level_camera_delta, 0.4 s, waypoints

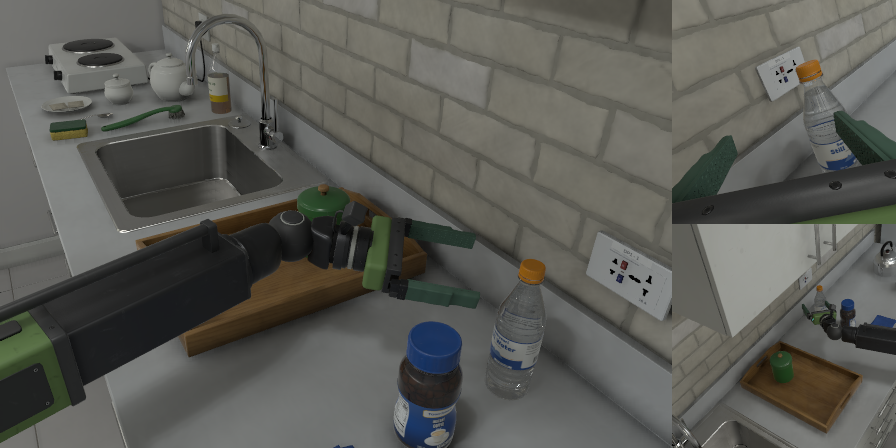R 193 469 667, 99 12 -12, -14 15 -98, 110. Camera 636, 1 51 86, 100 -1 0

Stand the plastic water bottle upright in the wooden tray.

R507555477495544529500
